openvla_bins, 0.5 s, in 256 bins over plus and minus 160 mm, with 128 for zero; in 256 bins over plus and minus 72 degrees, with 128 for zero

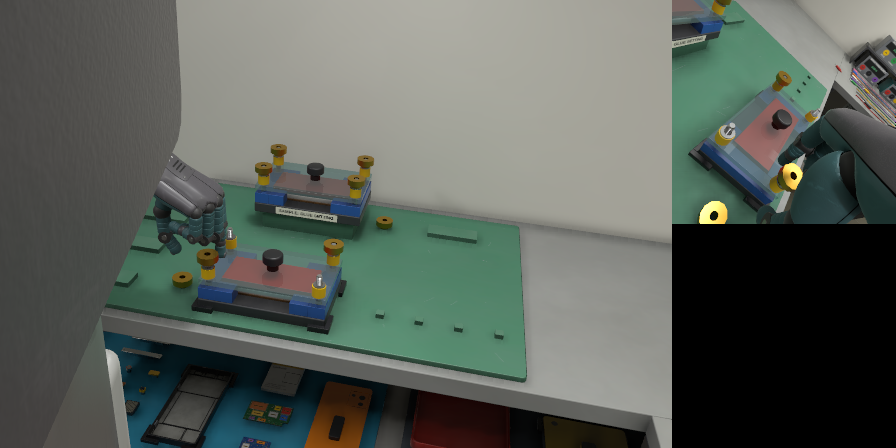R -181 29 870, -5 88 48, 99 11 -9, 23, tips 15 20 122, 18 79 124, 7 36 86, -8 31 78, -18 32 70. Base. Camera 536, 5 -88 -47

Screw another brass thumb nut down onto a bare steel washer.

122 136 113 128 128 128 69 128 128 128 127 128 128 128 128 128 128 128 128 128 128 128 128 128 128
